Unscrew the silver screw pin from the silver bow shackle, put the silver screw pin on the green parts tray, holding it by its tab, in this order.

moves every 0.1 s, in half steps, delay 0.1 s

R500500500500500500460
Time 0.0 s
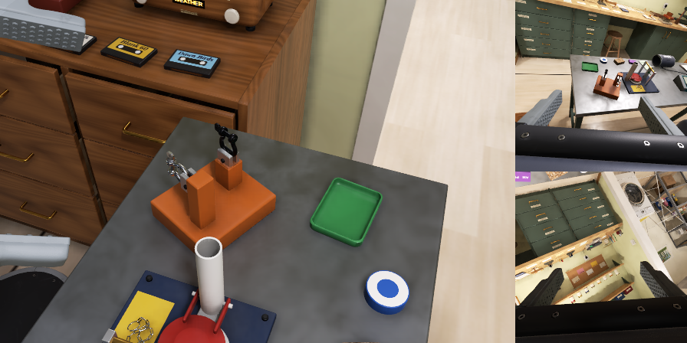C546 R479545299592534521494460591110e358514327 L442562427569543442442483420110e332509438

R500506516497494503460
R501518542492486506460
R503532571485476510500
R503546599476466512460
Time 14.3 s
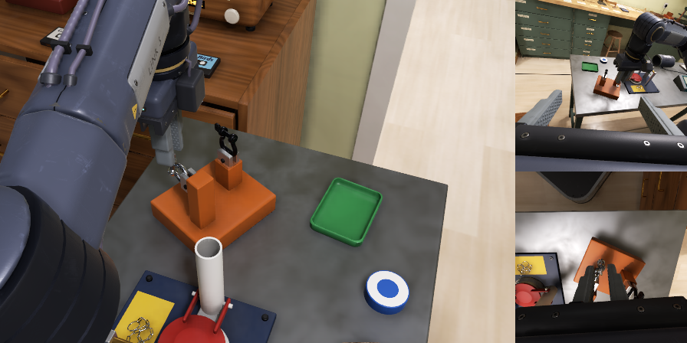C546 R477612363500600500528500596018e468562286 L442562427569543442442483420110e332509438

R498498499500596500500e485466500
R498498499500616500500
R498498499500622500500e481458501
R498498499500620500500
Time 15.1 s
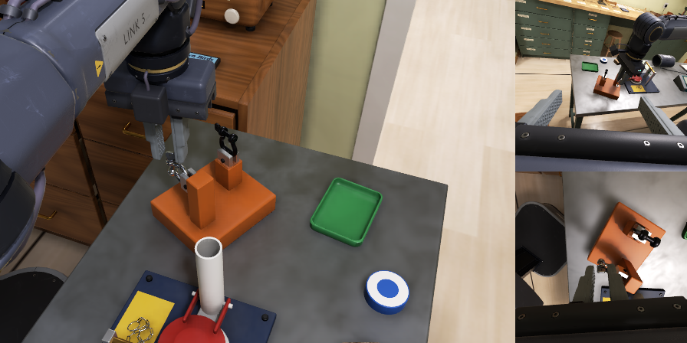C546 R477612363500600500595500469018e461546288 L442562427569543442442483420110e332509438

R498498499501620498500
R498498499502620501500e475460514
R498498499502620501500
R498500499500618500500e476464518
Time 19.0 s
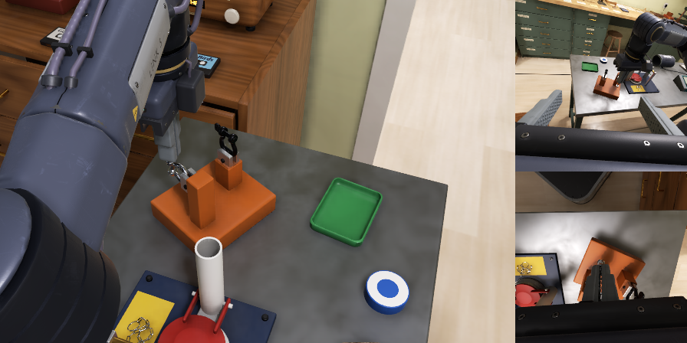C546 R477612363499600501527500596002e468563286 L442562427569543442442483420110e332509438

R498498499500500500516
hold
hold
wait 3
R498498499498524499500
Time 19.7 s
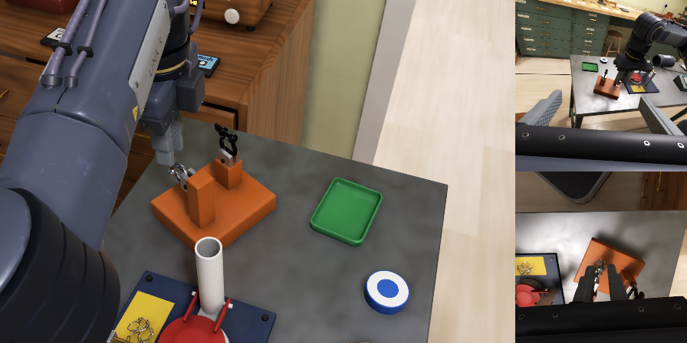C546 R477612363499600501527500596018e468562286 L442562427569543442442483420110e332509438

R499496498498570499500e490474499
R498496499501606498500
R498498499501620498500e481458501
R498500499500620500500
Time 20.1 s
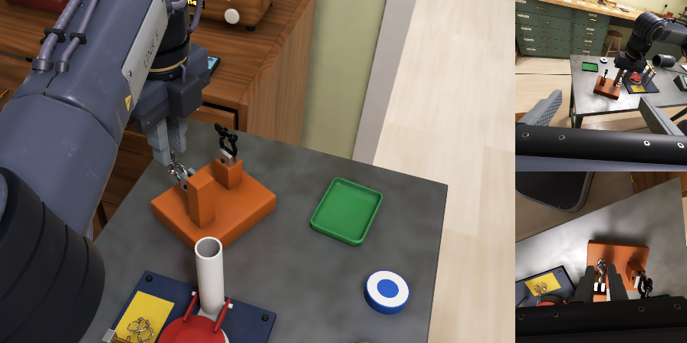C546 R477611363500600500567500575018e466557286 L442562427569543442442483420110e332509438

R498500499502620501500e480460505
R498500499502620501500
R498500499500622500500e477456508
R498498499500618500500
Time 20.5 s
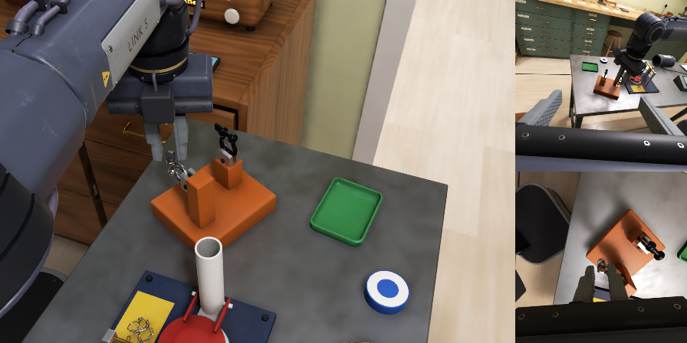C546 R477612363500600500600500493018e461548287 L442562427569543442442483420110e332509438

R499498502500622500500e476458512
R498498499500620500500
R498498499500620500500e475460514
R498498499501618498500
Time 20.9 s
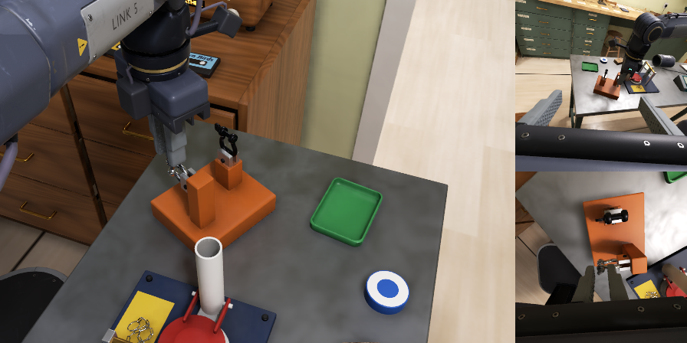C546 R477612363500600499557500418018e456538290 L442562427569543442442483420110e332509438

R498498499501622498500e475464516
R498498499502598501500
R498498499502552501500
hold
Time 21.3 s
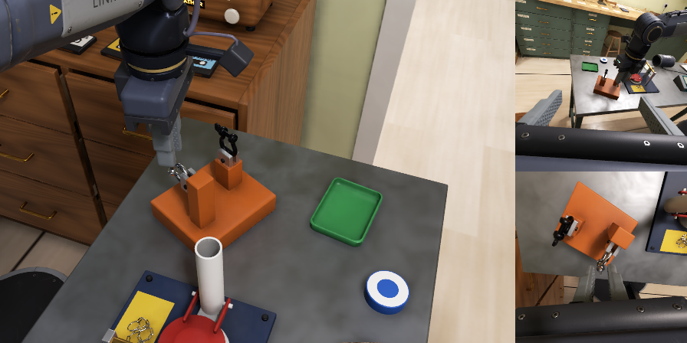C546 R477612363500600500478500403018e451531293 L442562427569543442442483420110e332509438

hold
R498500499500500500482
hold
hold
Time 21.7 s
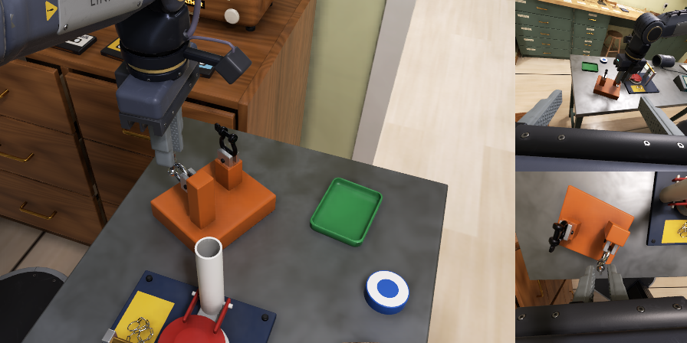C546 R477612363500600500472500404015e450530293 L442562427569543442442483420110e332509438

hold
R499498498500494500500
R499498498500460500500
R499498498498420499500e520526487
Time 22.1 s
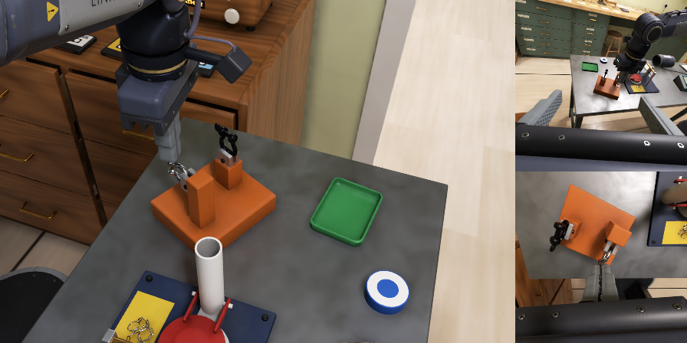C546 R477612363500600500477500403002e451530293 L442562427569543442442483420110e332509438

R499498498498400499500
R499498498500396500500e525536484
R498498499500398500500
R498498499500396500500e524538488
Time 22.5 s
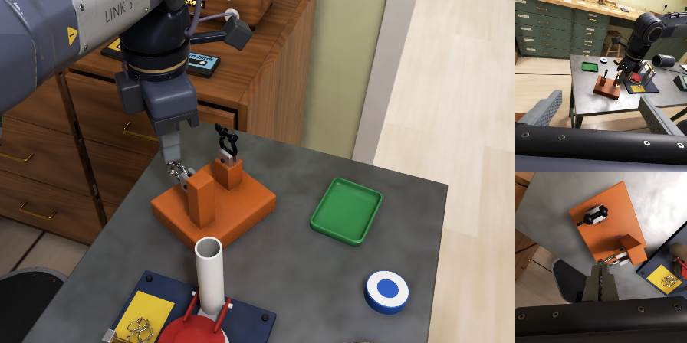C546 R477612363500600500548500412002e455536290 L442562427569543442442483420110e332509438

R498498499500394500500
R498498499500396500500e524540490
R498498499500392500500
R498498499500394500500e523542492
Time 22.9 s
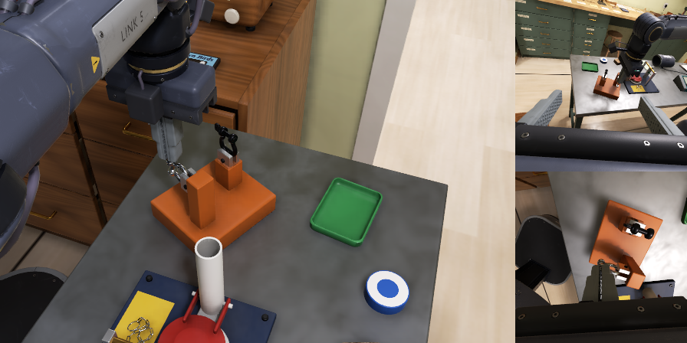C546 R477612363500600500596500472002e460544288 L442562427569543442442483420110e332509438

R498498499500396500500
R498496499500394500500e521542493
R498496499501396498500
R498494499501394498500e519540499
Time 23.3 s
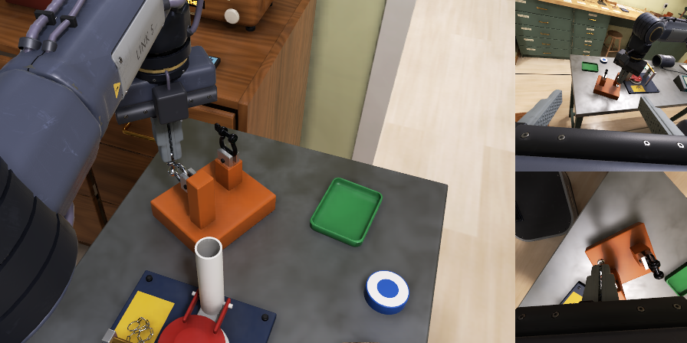C546 R477612363500600500587500549002e464553286 L442562427569543442442483420110e332509438

R498494499500396500500
R498494499500398500500e516536502
R498494499500436500500
R498494499500474500500
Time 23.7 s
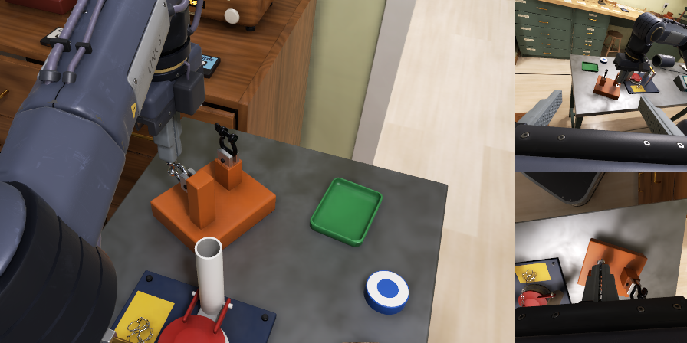C546 R477612363500600500532500595002e468561286 L442562427569543442442483420110e332509438

hold
hold
R498498499
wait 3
R498498499500500500516
hold
hold
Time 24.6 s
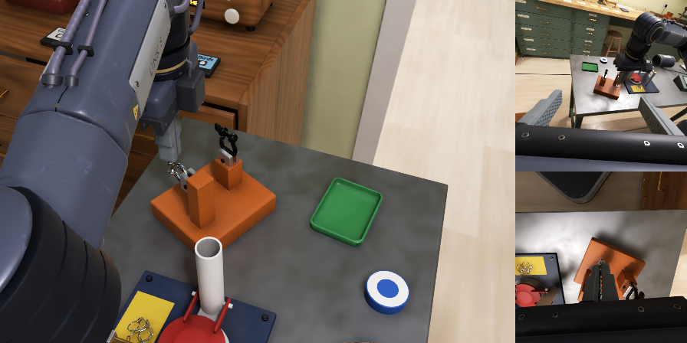C546 R477612363500600500527500596002e468562286 L442562427569543442442483420110e332509438

hold
hold
hold
hold
R498498499500536500500
